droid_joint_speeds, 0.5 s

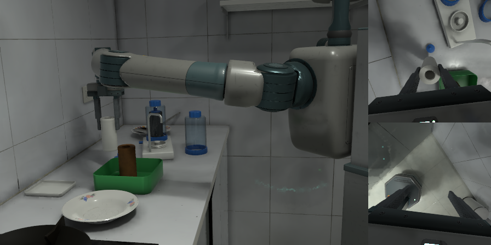R joints 67 75 -45 140 -76 109 -115, 366 -373 159, 0 0 -100, 0 -100 0, 128. L joints 100 46 -96 67 96 -94 158, 715 440 154, 0 0 -100, -67 -75 0, 57. Torso joints 621. Base. Camera -621 963 459, 82 -53 -21, -55 -84 -4

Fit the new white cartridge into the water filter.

[0.00, 0.00, 0.00, 0.00, 0.00, 0.00, 0.00, 0.00, 0.00, -0.35, 0.04, -0.05, 0.04, -0.03, -0.08, 0.63, 0.001, 0.000, 0.000, 0.000]
